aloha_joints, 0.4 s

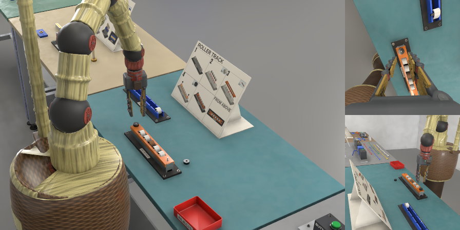R joints -48 22 36 90 -1 31 147, 398 411 139, 1 -1 -100, 99 -13 1, 37. Torso joints 382. Camera -253 -1412 1372, 34 77 -55, 91 -41 0
[-0.845, 0.389, 0.634, 1.576, -0.025, 0.545, 2.573, 0.28, 0.382]

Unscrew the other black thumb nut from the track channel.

[-0.861, 0.425, 0.645, 1.553, -0.010, 0.517, 2.806, 0.28, 0.382]
